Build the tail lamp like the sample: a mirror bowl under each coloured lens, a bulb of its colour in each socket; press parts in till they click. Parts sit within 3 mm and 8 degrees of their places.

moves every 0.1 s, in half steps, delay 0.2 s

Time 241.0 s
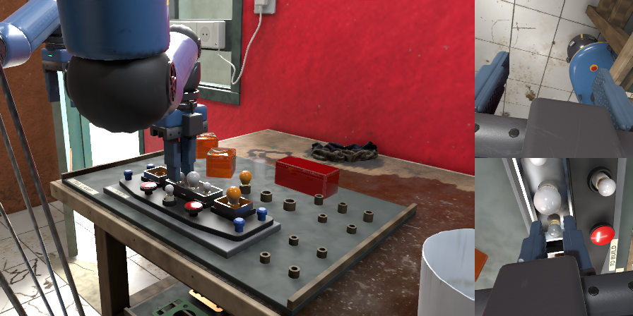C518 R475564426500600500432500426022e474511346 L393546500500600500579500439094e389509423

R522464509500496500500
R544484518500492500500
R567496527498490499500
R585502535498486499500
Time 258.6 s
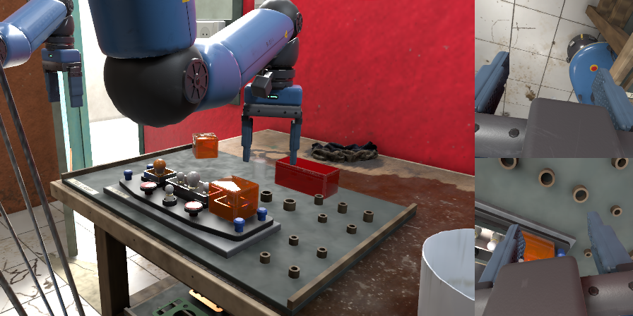C518 R517554421500600500600500492071e481511350 L393546500500600500579500439094e389509423

R530500534500464500500
R531498534500464500500
R531498534501464498500
R531498534501464498500
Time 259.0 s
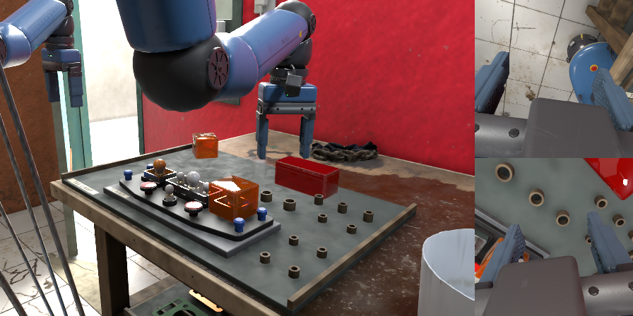C518 R524554429499600500598501520071e486508358 L393546500500600500579500439094e389509423

R529500535500464500500
R529502535500462500500
R530502534500464500500
R530506534502466501500
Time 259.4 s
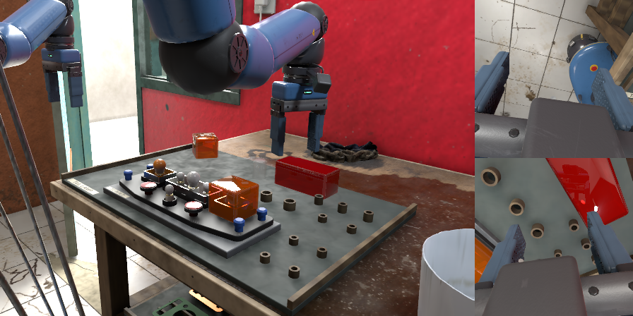C518 R530554436500600500589500547071e491505366 L393546500500600500579500439094e389509423

R528510531502466501500
R524516525501472498500
R518520520501478498500
R510522513
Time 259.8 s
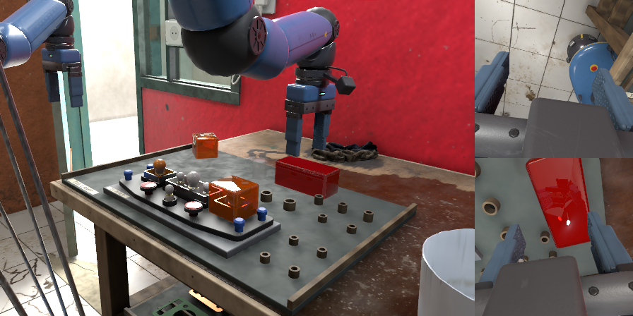C518 R537556444499600500573500568071e496500374 L393546500500600500579500439094e389509423

R505520504500496500500
hold
R500502500
hold
